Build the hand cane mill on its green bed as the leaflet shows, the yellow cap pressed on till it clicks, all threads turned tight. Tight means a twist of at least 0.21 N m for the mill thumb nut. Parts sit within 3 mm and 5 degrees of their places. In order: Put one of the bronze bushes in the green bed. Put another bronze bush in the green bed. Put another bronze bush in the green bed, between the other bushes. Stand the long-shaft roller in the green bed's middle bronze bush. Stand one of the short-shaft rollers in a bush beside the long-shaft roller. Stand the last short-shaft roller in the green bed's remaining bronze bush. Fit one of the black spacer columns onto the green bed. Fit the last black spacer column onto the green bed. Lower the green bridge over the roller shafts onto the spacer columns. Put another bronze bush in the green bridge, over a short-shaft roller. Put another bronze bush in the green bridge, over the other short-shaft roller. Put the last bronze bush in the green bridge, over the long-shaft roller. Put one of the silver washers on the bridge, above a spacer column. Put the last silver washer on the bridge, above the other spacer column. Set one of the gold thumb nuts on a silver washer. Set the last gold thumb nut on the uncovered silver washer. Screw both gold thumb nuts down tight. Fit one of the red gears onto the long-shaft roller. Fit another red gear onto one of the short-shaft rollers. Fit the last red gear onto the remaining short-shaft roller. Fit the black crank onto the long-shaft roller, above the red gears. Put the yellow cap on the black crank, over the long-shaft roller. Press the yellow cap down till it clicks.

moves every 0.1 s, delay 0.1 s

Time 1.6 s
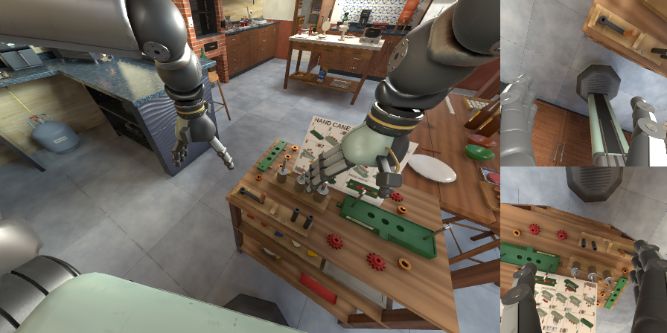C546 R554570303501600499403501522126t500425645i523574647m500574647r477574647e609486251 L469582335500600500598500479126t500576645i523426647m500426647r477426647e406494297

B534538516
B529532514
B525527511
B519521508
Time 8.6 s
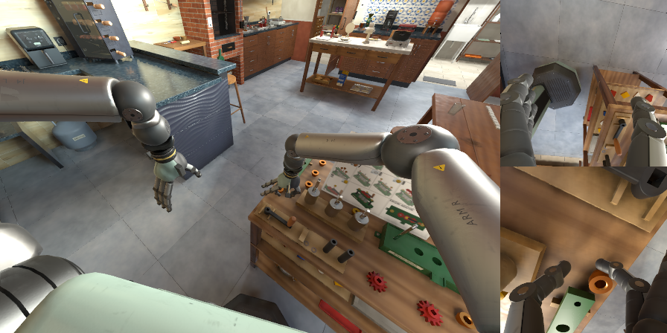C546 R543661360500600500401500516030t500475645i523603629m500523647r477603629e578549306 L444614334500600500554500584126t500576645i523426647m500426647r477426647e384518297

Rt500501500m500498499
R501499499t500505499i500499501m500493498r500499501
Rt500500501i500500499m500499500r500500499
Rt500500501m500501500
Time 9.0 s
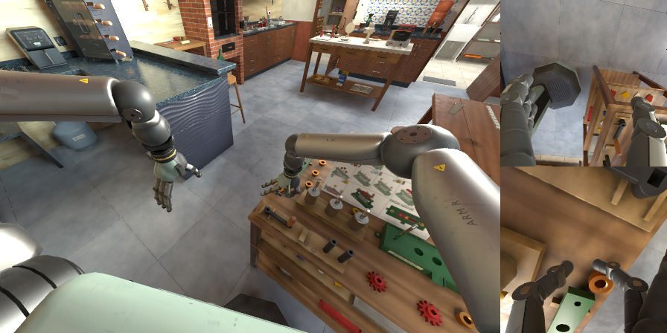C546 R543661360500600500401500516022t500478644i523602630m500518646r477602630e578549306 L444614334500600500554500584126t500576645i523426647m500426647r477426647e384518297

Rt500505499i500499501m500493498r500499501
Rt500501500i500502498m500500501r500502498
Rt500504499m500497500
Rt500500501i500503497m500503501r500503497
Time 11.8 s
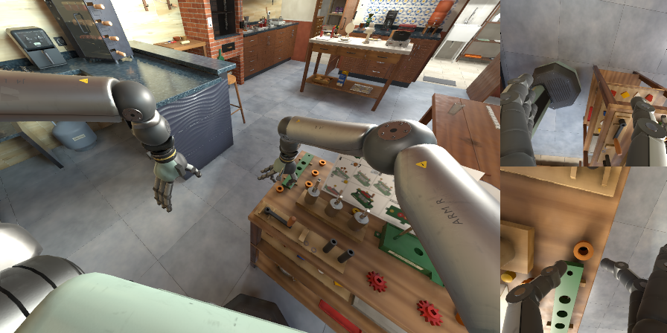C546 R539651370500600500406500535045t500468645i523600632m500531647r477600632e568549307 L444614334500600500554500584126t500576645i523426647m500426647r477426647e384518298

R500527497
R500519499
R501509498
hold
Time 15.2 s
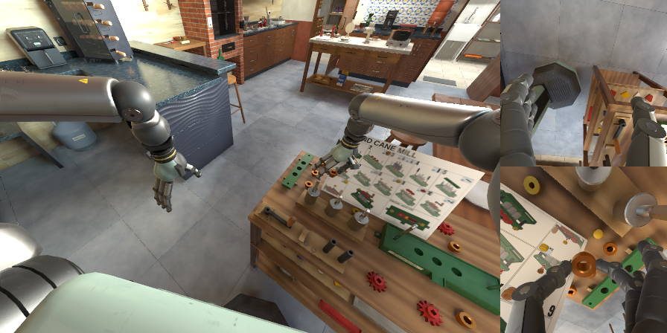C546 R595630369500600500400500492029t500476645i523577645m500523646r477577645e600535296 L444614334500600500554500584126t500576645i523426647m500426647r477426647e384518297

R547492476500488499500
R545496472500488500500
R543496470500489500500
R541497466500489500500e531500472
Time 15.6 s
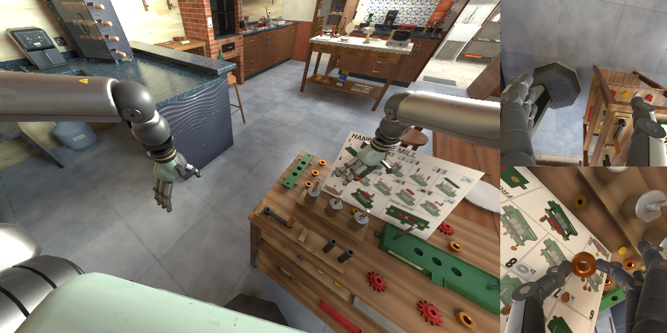C546 R618627358500600500404500472029t500476645i523577645m500523646r477577645e616531284 L444614334500600500554500584126t500576645i523426647m500426647r477426647e384518297

R538497463500488500500e531501469
R535497460500488499500
R533497457500488499500
R529497456500488500500
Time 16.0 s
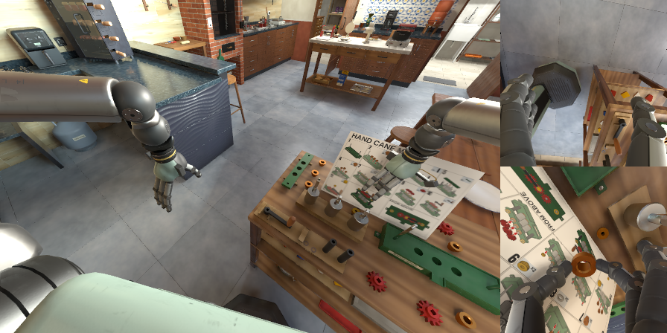C546 R634626342500600501411501455029t500476645i523577645m500523646r477577645e630530268 L444614334500600500554500584126t500576645i523426647m500426647r477426647e384518297

R527497454499489500500e524504461
R525497453499489500500
R523499452500488500500
R520503452500489499500
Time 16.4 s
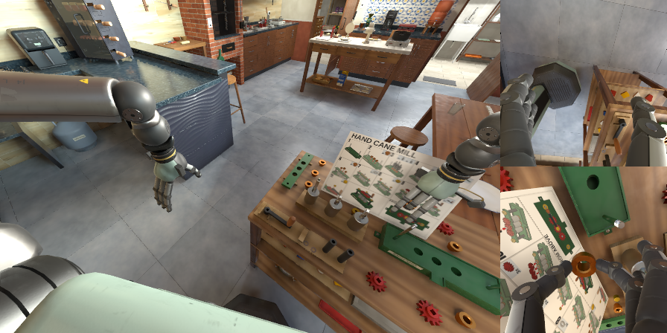C546 R646625322500600500420500440029t500476645i523577645m500523646r477577645e640532248 L444614334500600500554500584126t500576645i523426647m500426647r477426647e384518298

R517508454500490499500
R513521460499491500500
R509532467499492500500e508524476
R507532476500494501500e506524482
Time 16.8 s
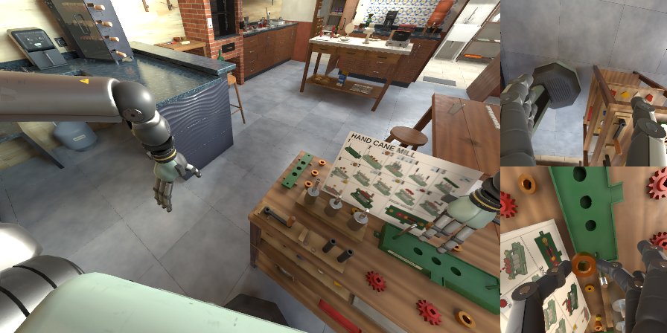C546 R653633304500600500430500429029t500476645i523577645m500523646r477577645e646541233 L444614334500600500554500584126t500576645i523426647m500426647r477426647e384519298

R505525484500497502500e503518491
R502512492e501506497
R499503497500499501500e500502501
hold
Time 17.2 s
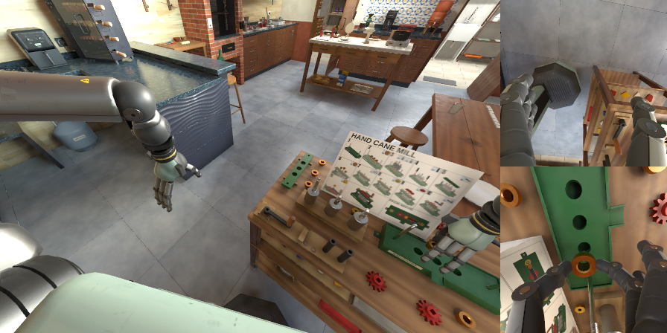C546 R655642298498600500433499426029t500476645i523577645m500523646r477577645e646545229 L444614334500600500554500584126t500576645i523426647m500426647r477426647e383518298

hold
hold
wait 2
R498499500
hold
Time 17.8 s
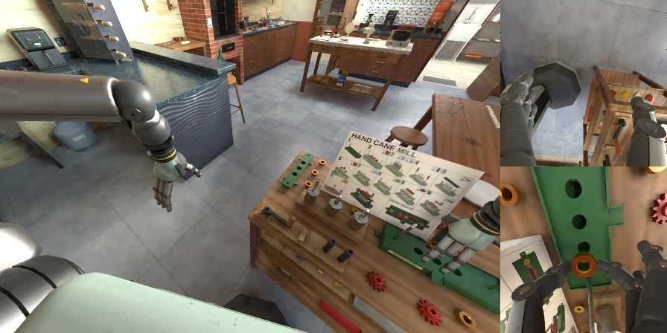C546 R655641298497600500434498425029t500476645i523577645m500523646r477577645e647545229 L444613334500600500554500584126t500576645i523426647m500426647r477426647e384518298

hold
hold
R498509499
R498520499
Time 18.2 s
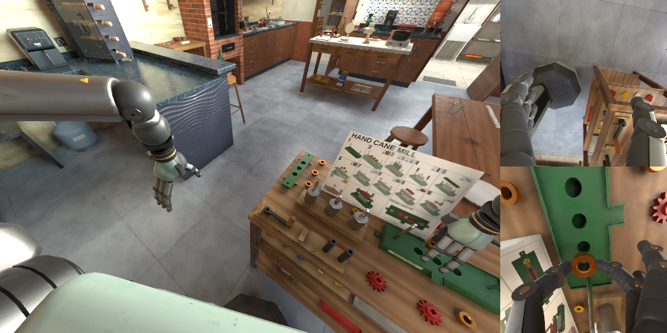C546 R654642298498600500434498425029t500476645i523577645m500523646r477577645e647545230 L444613334500600500554500584126t500576645i523426647m500426647r477426647e384518298

R498522499e500509507
R499518500500500499500e500510506
R499514499e500509505
R499510499
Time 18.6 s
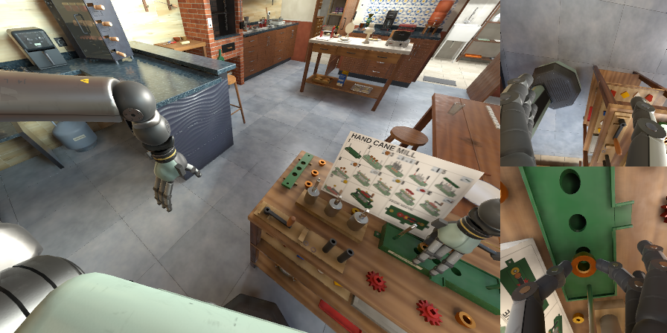C546 R654651298498600500434498425029t500476645i523577645m500523646r477577645e647548232 L444614334500600500554500584126t500576645i523426647m500426647r477426647e384518298

R499510499
R499509499
R499505499
hold
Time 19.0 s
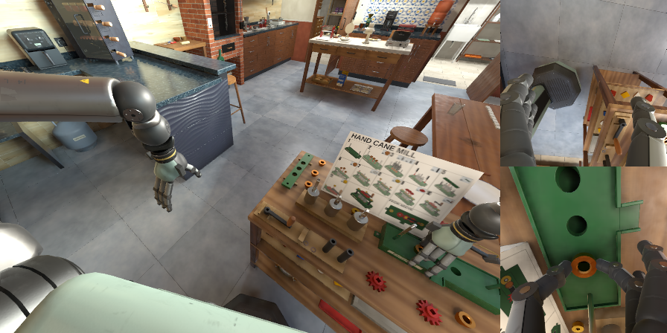C546 R654655299498600500434499425028t500476644i523577645m500523646r477577645e647550233 L444614334500600500554500584126t500576645i523426647m500426647r477426647e384518298

hold
R500503499500513501500
R500503499500527501500
R500503498500536500500
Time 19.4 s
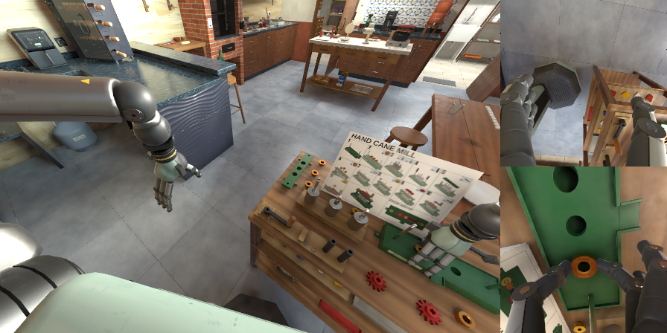C546 R654656299498600500425498434029t500476644i523577645m500523646r477577645e647551233 L444614335500600500554500584126t500576645i523426647m500426647r477426647e384519298

R499502498500540500500
R499501498500535500500
R500501498500527501500
R500501498500516501500
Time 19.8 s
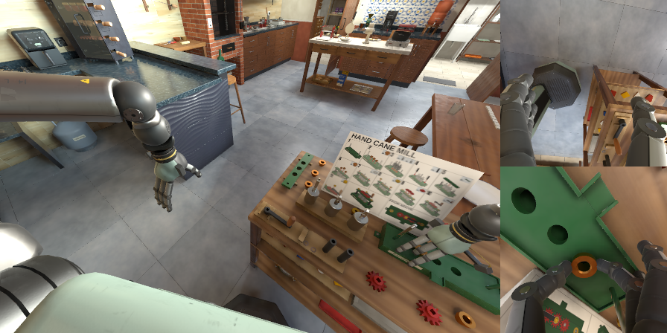C546 R654656299498600501402499480029t500476644i523577645m500523646r477577645e647553231 L444614334500600500554500584126t500576645i523426647m500426647r477426647e384518298

hold
hold
hold
hold
Rt500508498m500487496
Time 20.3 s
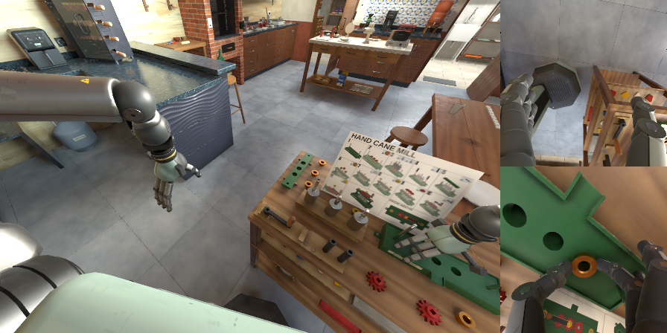C546 R654657298498600501401498489029t500476644i523577645m500523646r477577645e647553231 L444614334500600500554500584126t500576645i523426647m500426647r477426647e384518298

Rt500499500m500499500
Rm500501500
Rt500499500
Rt500499500
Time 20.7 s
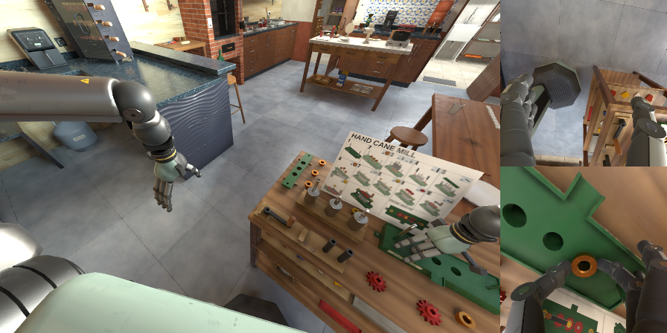C546 R654657298498600501401498489032t500475645i523577645m500525647r477577645e647553231 L444614334500600500554500584126t500576645i523426647m500426647r477426647e384518298

Rm500500499
Rt500495500i500502499m500504500r500502499
Rt500492500i500512494m500507500r500512494
Rt500491500i500517491m500505500r500517491
Rt500495500i500514492r500514492
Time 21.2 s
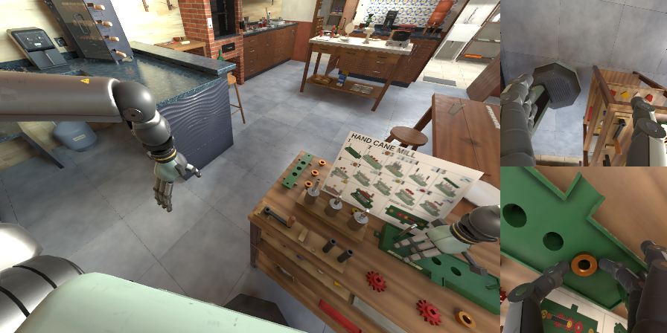C546 R654657298498600501401498489044t500468645i523587640m500530647r477587640e647553231 L444614334500600500554500584126t500576645i523426647m500426647r477426647e384518298

Rt500499500i500513491r500513491
Ri500509492r500509492
Ri500507494r500507494
hold
Ri500504496r500504496
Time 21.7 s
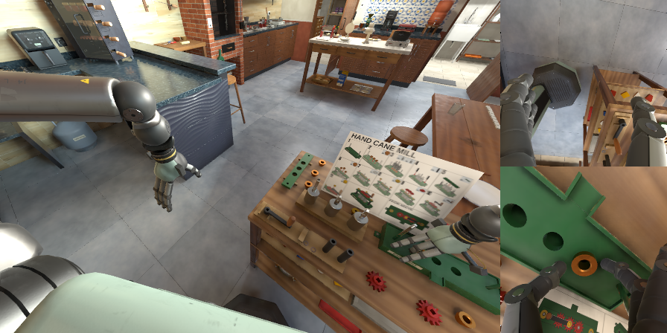C546 R654657298498600501401498489046t500467645i523599632m500531646r477599632e647553231 L444614334500600500554500584126t500576645i523426647m500426647r477426647e384518298

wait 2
R499483499
R498466499
R495454499
R491453499500504499500
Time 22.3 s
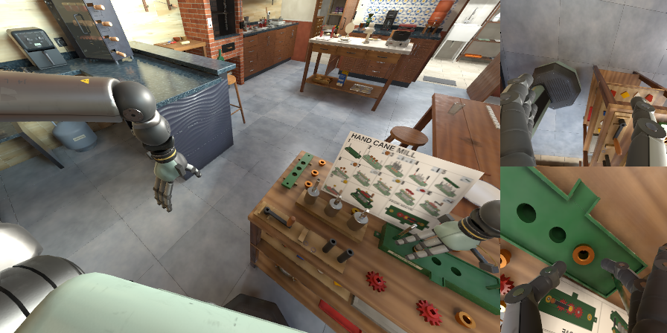C546 R653647298498600502401498489046t500467645i523599633m500531646r477599633e647551229 L444614334500600500554500584126t500576645i523426647m500426647r477426647e384518298

R481461500499521499500e500490497
R472474500499539500500e499491502
R467481501499547500500e499491505
R465485503499548500500e498488511
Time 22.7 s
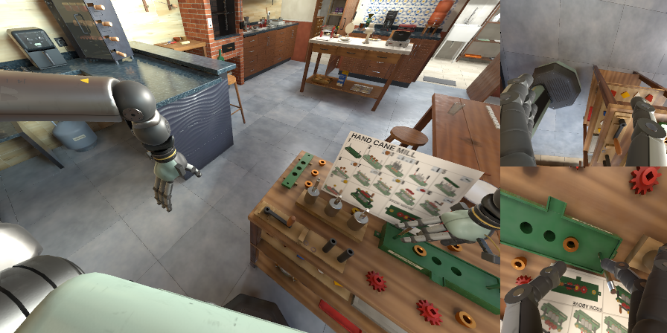C546 R644632299500600502404499528046t500467645i523599633m500531646r477599633e647547226 L444614334500600500554500584126t500576645i523426647m500426647r477426647e384518298

R465485508499548501500e497487518
R465484513500549501500e496485522
R471485519500549501500e494480526
R479486524500547501500e491478531
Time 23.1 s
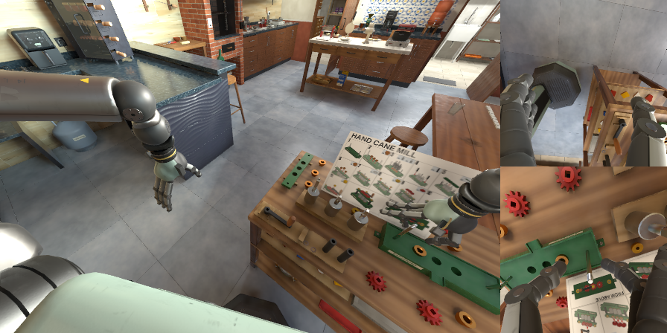C546 R630626303501600501447500585046t500467645i523599633m500531646r477599633e646542232 L444614334500600500554500584126t500576645i523426647m500426647r477426647e384518298

R488487524500539501500e491481527
R495490519500529501500e493488520
R499494511501517501500e495494513
hold
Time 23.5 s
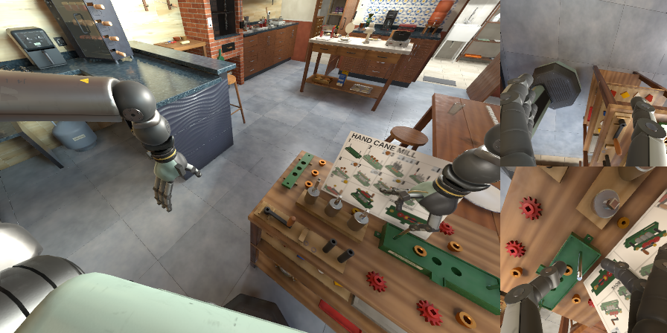C546 R626621313501600500498500600046t500467645i523599633m500531646r477599633e643534243 L444614334500600500554500584126t500576645i523426647m500426647r477426647e384518298

hold
hold
hold
R499499499500500500500
B503502504
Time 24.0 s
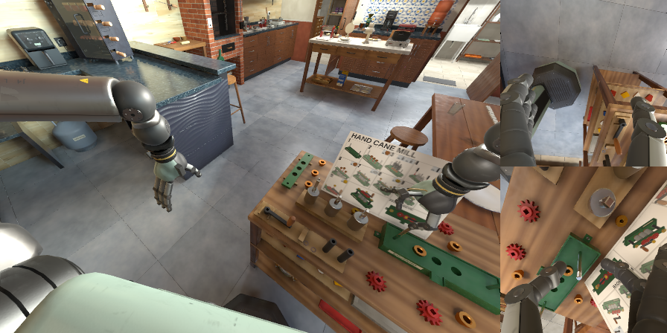C546 R626621313500600501499499600046t500467645i523599633m500531646r477599633e642534243 L444614334500600500554500584126t500576645i523426647m500426647r477426647e384518298

B510507515
B520515531
B530523547
B538529558
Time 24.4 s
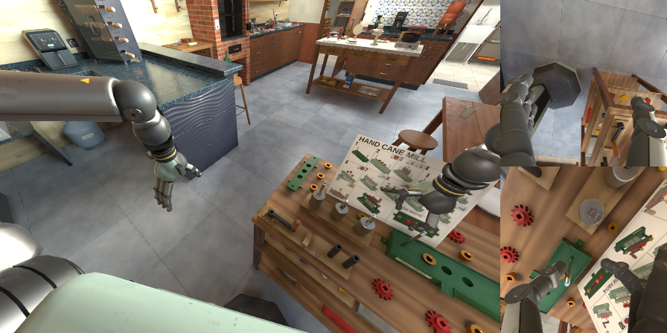C546 R625621314500600501499499600046t500467645i523599633m500531646r477599633e639534251 L443613336500600501554500584126t500576645i523426647m500426647r477426647e380519300

B543533565
B544534567
B542533567
B537529560
